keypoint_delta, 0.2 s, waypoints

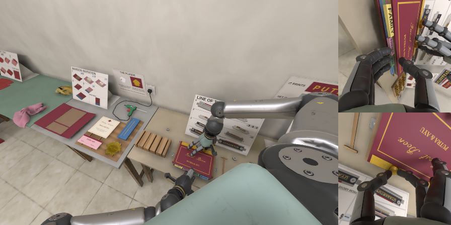R 210 670 338, 0 100 0, -98 0 -20, 10, tips 0 -15 143, 23 85 141, 0 13 145, -23 91 138. L 116 689 204, 49 58 65, 36 -81 46, 16, tips 0 18 144, 23 -16 147, 0 -16 147, -23 -16 146. Base. Head -26 46. Camera 757, 0 72 69, 100 0 0

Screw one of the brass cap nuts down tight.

R501502500497500500505500502t500498501i500499500m500499500r500495503 L500500501502496501499503497t500501500i500505498m500499500r500500500 B500500500 E501500
